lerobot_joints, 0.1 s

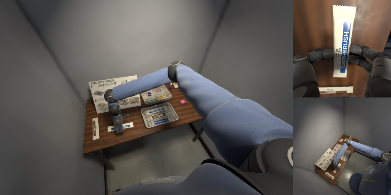R joints 76 14 -107 97 -71 -17 -5, 635 66 10, 1 1 -100, -100 5 -1, 40, tips 0 -33 158, 15 29 160, -15 29 159. Torso joints 870. Base. Head -15 47. Camera 135 -25 866, 66 -18 -73, -27 -96 0
{"j1.pos": 75.5, "j2.pos": 14.2, "j3.pos": -106.7, "j4.pos": 97.2, "j5.pos": -71.2, "j6.pos": -17.0, "j7.pos": -4.9, "grip.pos": 26, "thumb_x.pos": 0.0, "thumb_y.pos": -33.3, "thumb_z.pos": 158.3, "index_x.pos": 15.2, "index_y.pos": 28.9, "index_z.pos": 159.8, "middle_x.pos": -15.2, "middle_y.pos": 28.9, "middle_z.pos": 159.5, "t1.pos": 870.1, "forward.pos": 0.0, "left.pos": 0.0, "turn_left.pos": 0.0, "pan.pos": -15.4, "tilt.pos": 46.6}

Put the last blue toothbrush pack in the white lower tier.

{"j1.pos": 76.8, "j2.pos": 15.7, "j3.pos": -105.9, "j4.pos": 100.1, "j5.pos": -72.1, "j6.pos": -17.0, "j7.pos": -3.7, "grip.pos": 16, "thumb_x.pos": 0.0, "thumb_y.pos": -31.1, "thumb_z.pos": 157.7, "index_x.pos": 15.2, "index_y.pos": 25.6, "index_z.pos": 158.9, "middle_x.pos": -15.2, "middle_y.pos": 25.1, "middle_z.pos": 159.3, "t1.pos": 870.3, "forward.pos": 0.0, "left.pos": 0.0, "turn_left.pos": 0.0, "pan.pos": -15.3, "tilt.pos": 46.6}
